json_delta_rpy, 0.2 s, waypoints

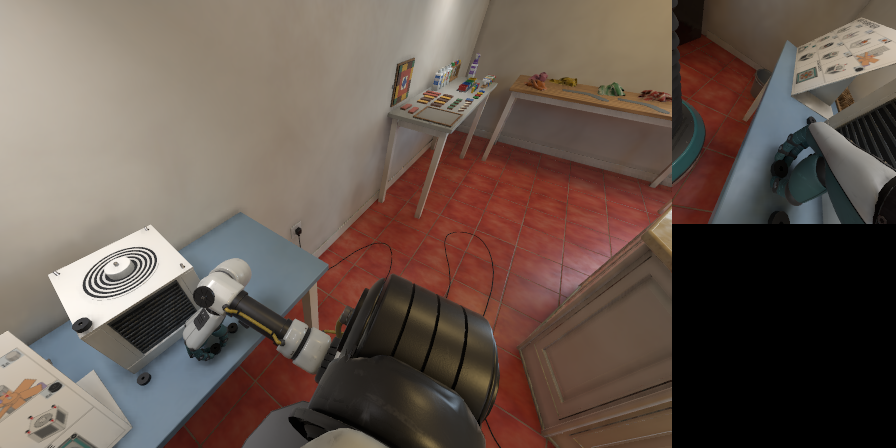R 420 -188 16, 0 0 -100, 37 93 0, 18, tips 15 26 124, 24 60 125, 6 59 125, -10 41 57, -21 40 52. Base. Head -64 42. Camera 43 -79 702, 31 -67 -68, -90 -44 3

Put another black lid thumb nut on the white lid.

{"arm": {"position": {"x": 0.0, "y": 0.0, "z": 4.5}, "grip": 0.04, "thumb": {"thumb_x": 1.0, "thumb_y": 12.0, "thumb_z": -3.0}, "index": {"index_x": -0.9, "index_y": -5.4, "index_z": -1.8}, "middle": {"middle_x": -0.2, "middle_y": -5.3, "middle_z": -2.1}, "ring": {"ring_x": -1.0, "ring_y": 0.8, "ring_z": -0.7}, "little": {"little_x": 0.3, "little_y": 0.2, "little_z": -0.3}}, "base": {"forward": -0.1, "left": 0.0, "turn_left": 0.0}, "head": {"pan": 0.1, "tilt": 0.0}}
